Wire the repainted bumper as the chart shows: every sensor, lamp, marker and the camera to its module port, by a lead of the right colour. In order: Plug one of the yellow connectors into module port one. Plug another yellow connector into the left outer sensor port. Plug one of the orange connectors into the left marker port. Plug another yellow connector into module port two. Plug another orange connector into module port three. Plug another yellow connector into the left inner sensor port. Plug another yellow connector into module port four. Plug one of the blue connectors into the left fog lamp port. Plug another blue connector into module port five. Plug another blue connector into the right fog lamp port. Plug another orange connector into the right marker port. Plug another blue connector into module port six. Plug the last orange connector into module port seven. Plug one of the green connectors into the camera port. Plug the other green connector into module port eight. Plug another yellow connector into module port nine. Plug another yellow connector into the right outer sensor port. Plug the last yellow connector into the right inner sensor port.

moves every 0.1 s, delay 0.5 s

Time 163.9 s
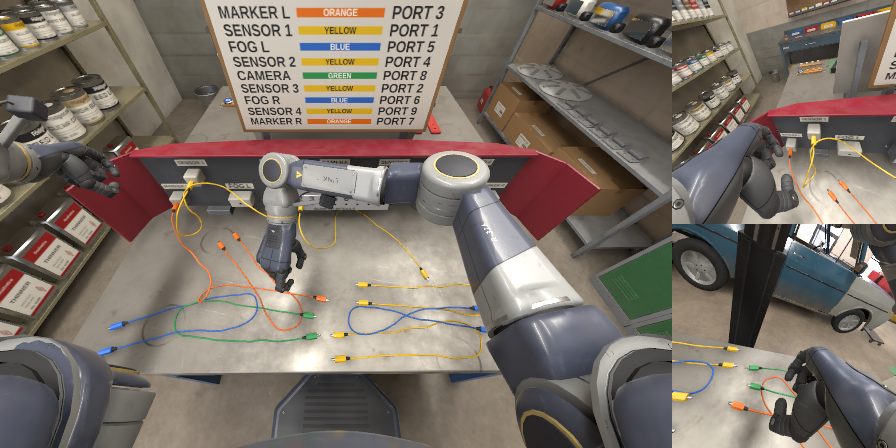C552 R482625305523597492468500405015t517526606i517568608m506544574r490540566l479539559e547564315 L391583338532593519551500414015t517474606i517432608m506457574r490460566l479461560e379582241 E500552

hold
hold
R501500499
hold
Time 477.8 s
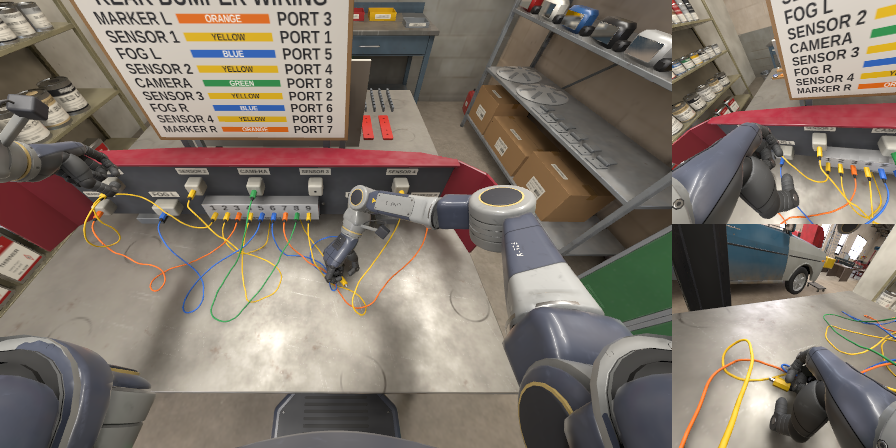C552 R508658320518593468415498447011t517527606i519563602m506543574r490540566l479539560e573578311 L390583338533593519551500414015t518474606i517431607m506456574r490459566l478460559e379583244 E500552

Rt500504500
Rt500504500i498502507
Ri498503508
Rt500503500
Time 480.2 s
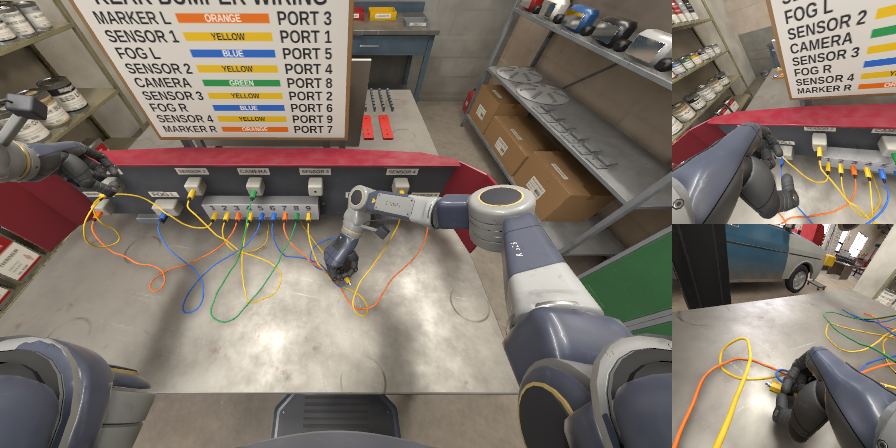C552 R509659320519593468415499447000t518534608i521544599m506543574r490540566l479539560e573578311 L390583338533593519551500414015t518474606i517431607m506456574r490459566l478460559e379583243 E500552

R501491497m500500497r500500497l500500498
R501478497t504524483i501493499m500500497r500500497l500500498
R500466498t504522484i501495500m500500497r500500497l500500498
R501461498t504522484i501495500m500500497r500501497l500501498
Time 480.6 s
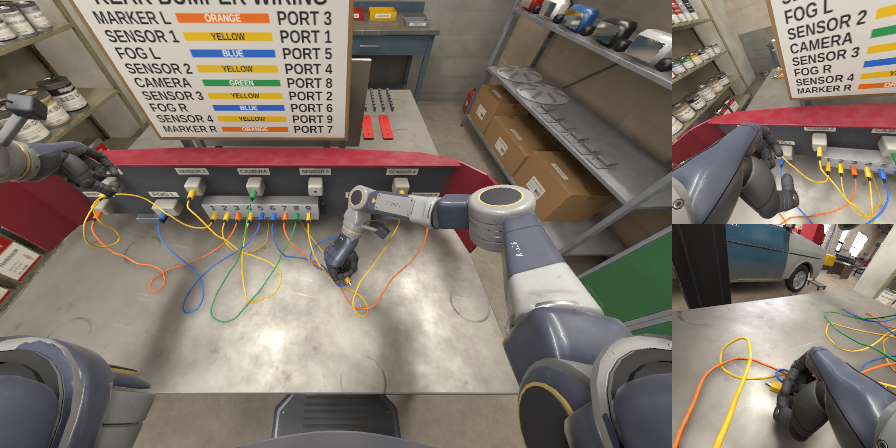C552 R509659320519593468415500447000t517536608i522539597m507543571r490540563l479539557e573578311 L390583338533593519551500414015t518474606i517431607m506456574r490459566l478460559e379583243 E500552

R501467498t504523483i501494500m500500497l500501498
R501478499m500501498
R500489499t501502498i497512511r499502500l500501499
Rm500500504r499501503l500500503
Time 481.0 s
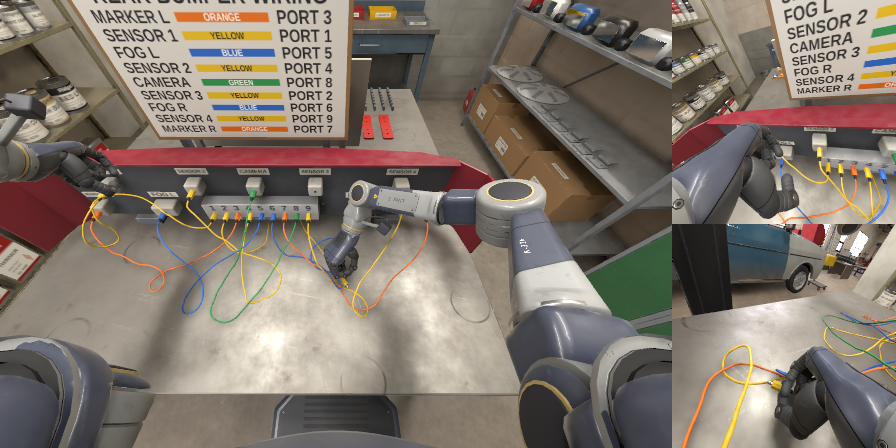C552 R509653319520593468415500447000t517538608i522538597m507544567r490540560l479539554e574575310 L390583338533593519551500414015t518474606i517431607m506456574r490459566l478460559e379583242 E500552

R501499499m500499507r500500505l500499505
Ri498509508m500499507r500499506l500499505
Rm499500505r500499504l500499504
Rm499500503r500499503
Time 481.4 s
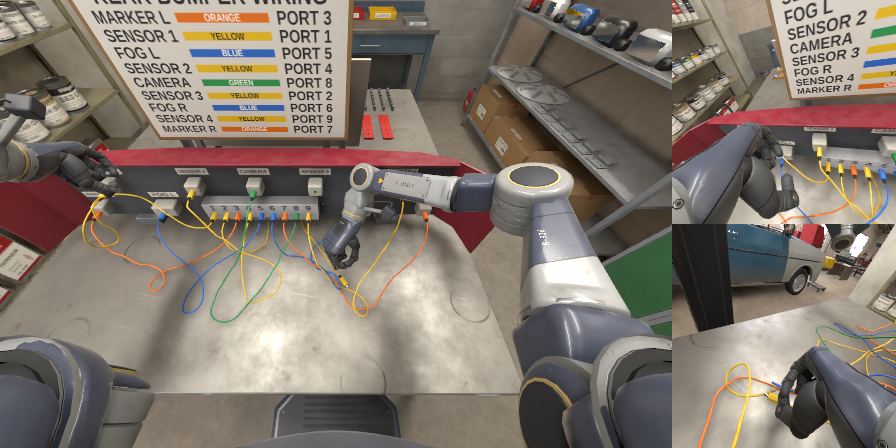C552 R509640319520593469415500447000t516538609i522538597m507544564r490541557l479540552e578567311 L390583338533593519551500414015t518474606i517431607m506456574r490459566l478460559e379583243 E500552

Rm500500502
Rm500500502l501500501
Rt502503497i498508507r500500501
Rt502498498i497515508
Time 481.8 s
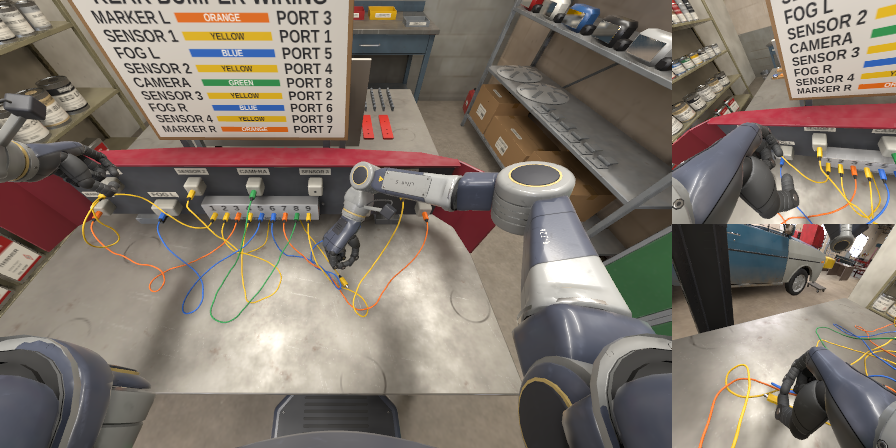C552 R509640319520593468415500447000t515536610i521543601m507543571r490541563l478540557e578567311 L390583338533593519551500414015t518474606i517431607m506456574r490459566l478460559e379583243 E500552

Rt502492497i497518507
Rt502491497i497520505
Rt500492499i498512500
Rt500496499i499507500
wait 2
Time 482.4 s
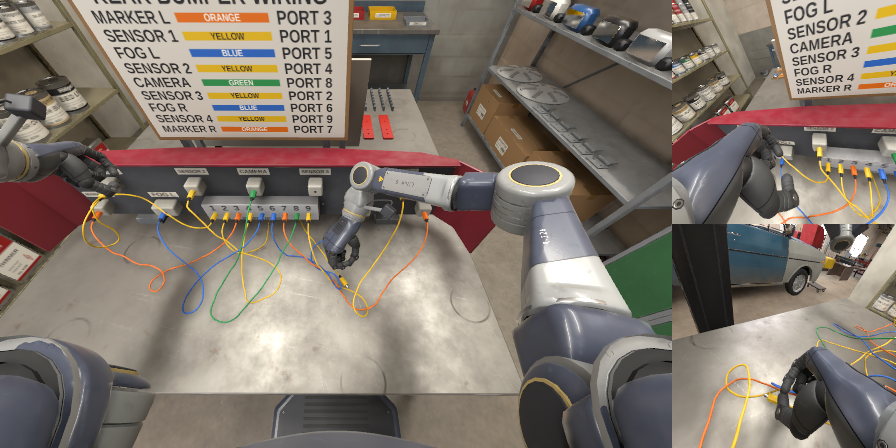C552 R509640319520593468415500447000t515536610i521544601m506543574r490540566l479539559e578567311 L390583338533593519551500414015t518474606i517431607m506456574r490459566l478460559e379583243 E500552

hold
hold
R500495498
R500489497
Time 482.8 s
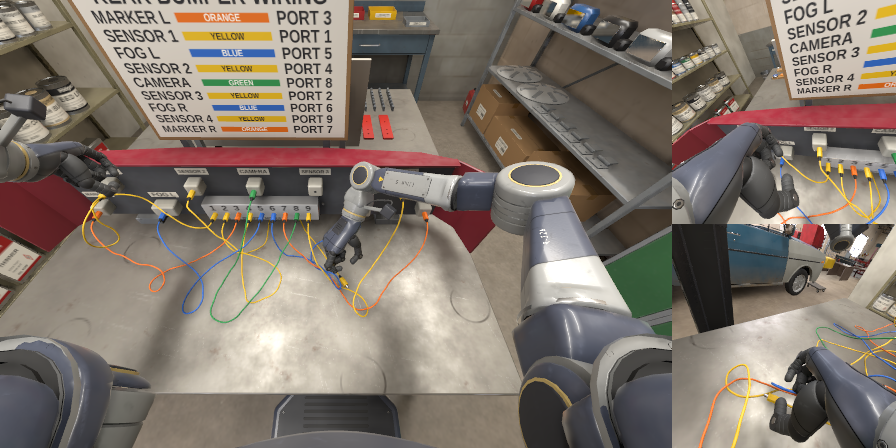C552 R509640319520593468415500447014t517526607i517567607m506543574r490540566l479539559e578567311 L390583338533593519551500414015t518474606i517431607m506456574r490459566l478460559e379583243 E500552

R499482495
R498478494500499500500
R498482494
R499491495
R500502497
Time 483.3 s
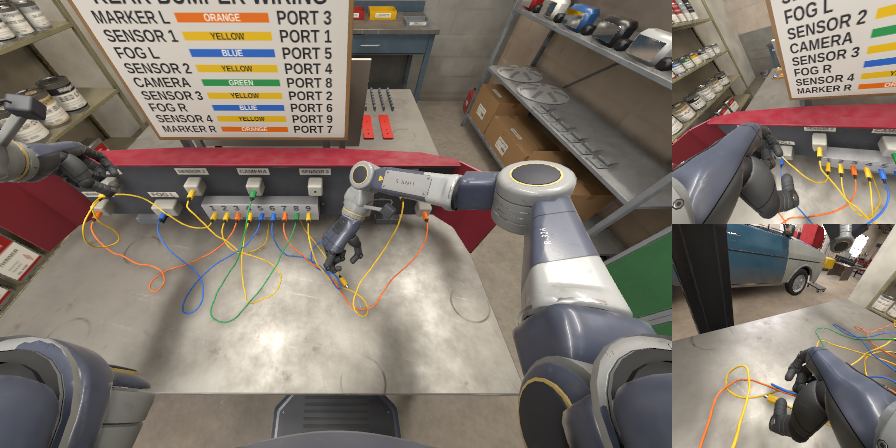C552 R509639319520593468415500447015t517526606i517568607m506543574r490540566l479539559e578567311 L390583338533593519551500414015t518474606i517431607m506456574r490459566l478460559e379583242 E500552

R501510499
R501511499
R501507499
R501503498
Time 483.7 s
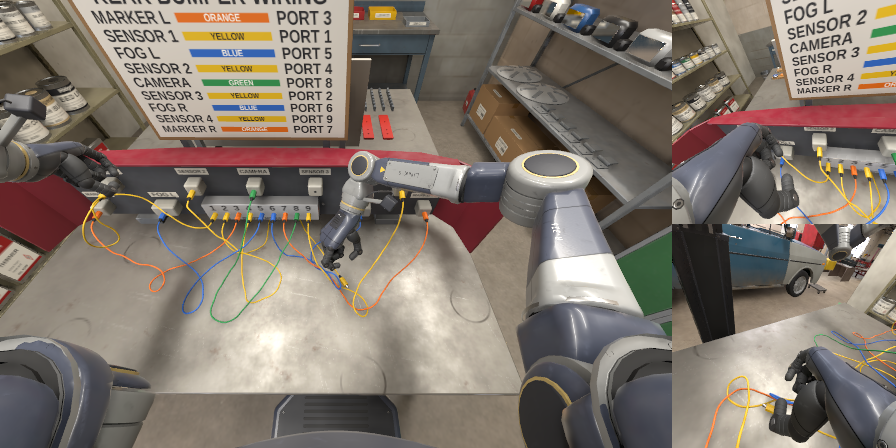C552 R508631317520593469416500446015t517526606i517568607m506543574r490540566l479539559e579562311 L390583338533593519551500414015t518474606i517431607m506456574r490459566l478460559e379583243 E500552

hold
hold
hold
R501509500
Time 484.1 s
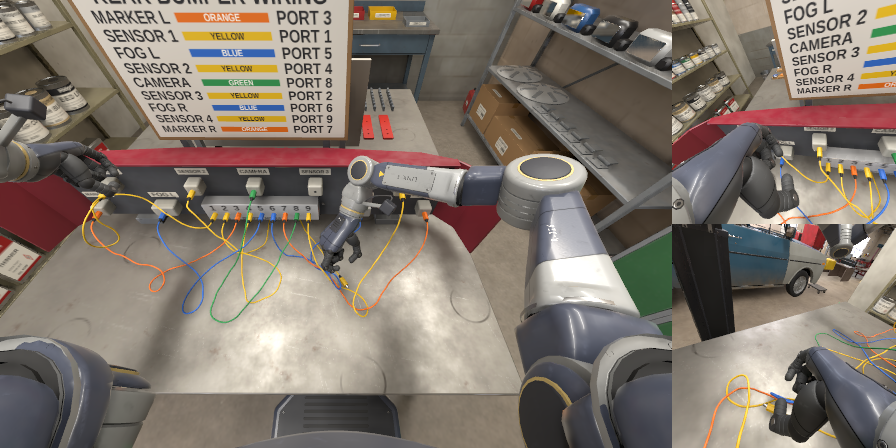C552 R508635317520593468416500446015t517526606i517568607m506543574r490540566l479539559e579564311 L390583338533593519551500414015t518474606i517431607m506456574r490459566l478460559e379583242 E500552

R501520501500501500500
R501527502500502500500
R501529503500502500500
R502530502500502500500
R502529502
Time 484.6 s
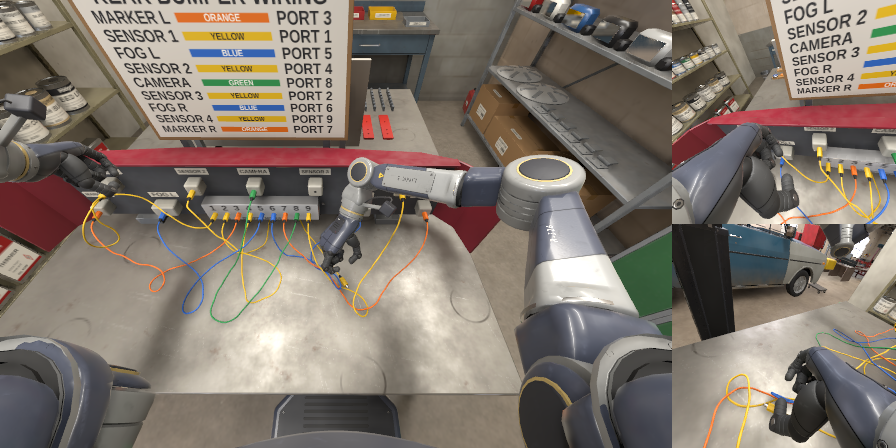C552 R508635317520593468416500446015t517526606i517568607m506543574r490540566l479539559e579564311 L390583338533593519551500414015t518474606i517431607m506456574r490459566l478460559e379583243 E500552

R501526501501501500500
R501522500501501500500
R502517500
R502512500
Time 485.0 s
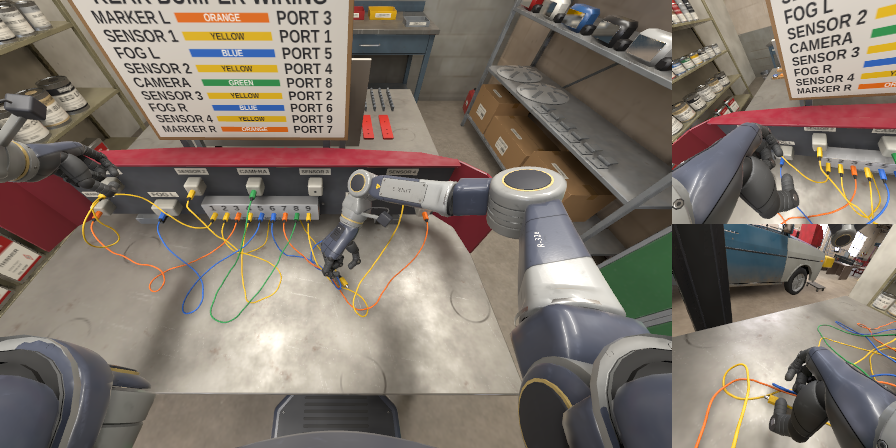C552 R508646318519593467415500448015t517526606i517568607m506543574r490540566l479539559e577570311 L390583338533593519551500414015t518474606i517431607m506456574r490459566l478460559e379583243 E500552

hold
hold
Ri499501502
hold
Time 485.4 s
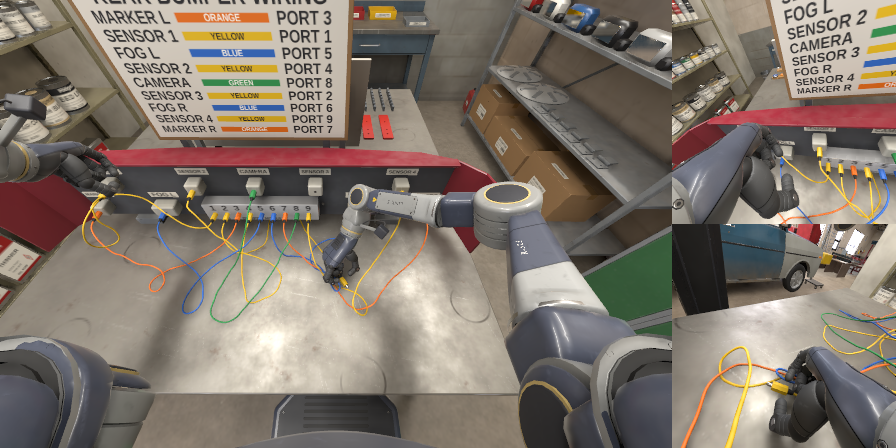C552 R508658319519593467414500450015t517526606i517568607m506543574r490540566l479539559e574577310 L390583338533593519551500414015t518474606i517431607m506456574r490459566l478460559e379583243 E500552

Rt500504500i499498502
Rt500505500i500497502
R502504500
Ri499502501
Rt500502500i499502501
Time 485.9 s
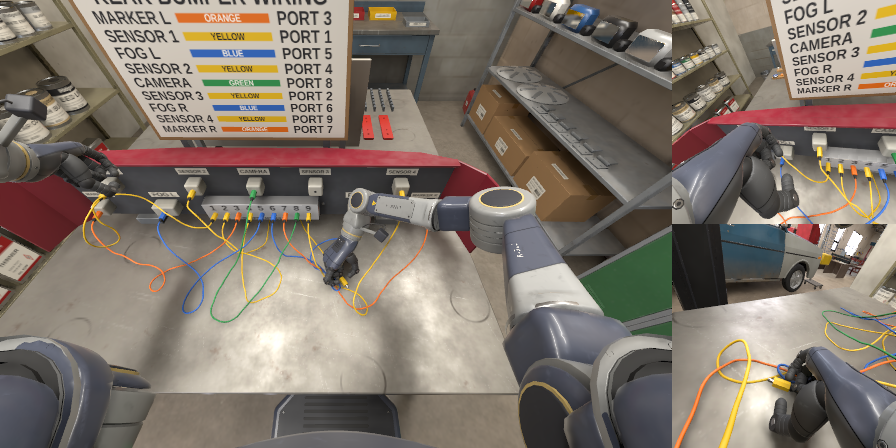C552 R508660319518593467414499450015t517526606i518568606m506543574r490540566l479539559e573579310 L390583338533593519551500414015t518474606i517431607m506456574r490459566l478460559e379583243 E500552

hold
Rt500502500
Rt500502500
Rt500502500
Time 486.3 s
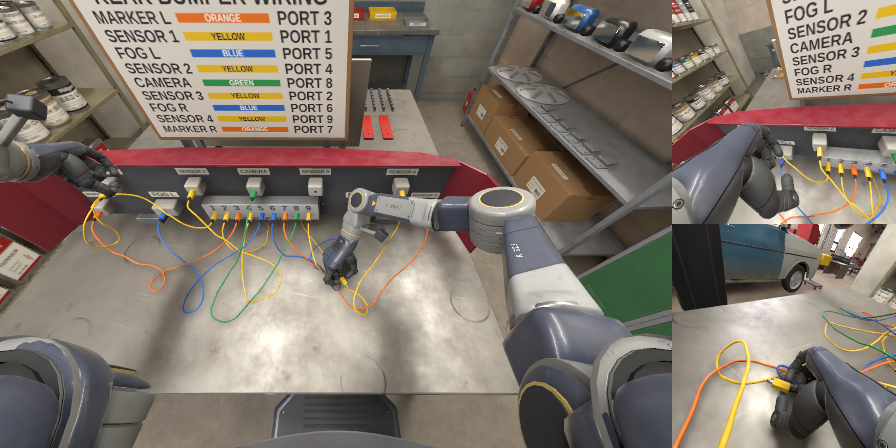C552 R508660319518593467414499450010t517530606i518566607m506543574r490540566l479539559e573579310 L390583338533593519551500414015t518474606i517431607m506456574r490459566l478460559e379583243 E500552

hold
Rt500501500
Rt500501500
Rt500500501
Rt500501498i500497500m500500499r500500499l500500499
Rt501508495i501490497m500500497r500500497l500500498
Rt502515491i503484494m500500497l500500497
Rt502515491i503484493m500500497r500500497
